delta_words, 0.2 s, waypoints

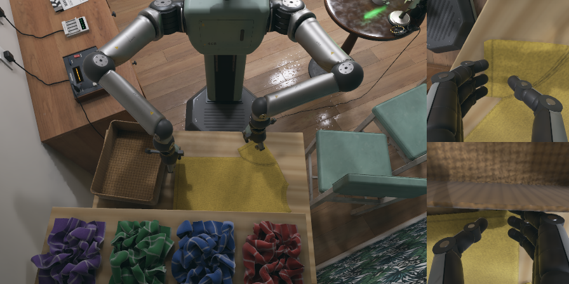R -203 1210 399, 0 100 -1, 2 1 100, 28, tips 0 -24 144, 23 22 147, 0 22 147, -23 22 147. L 149 1216 492, 1 100 0, 50 0 -87, 28, tips 0 24 145, 23 -22 146, 0 -22 146, -23 -22 146. Base. Camera 2008, -2 93 38, 100 3 0

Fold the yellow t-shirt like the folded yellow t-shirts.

R left 8 near 1 tipaway 0 open 1t500499500i500500500m500500500r500500500 L right 0 close 1t500500500i500500500m500500500r500500500 B500500500
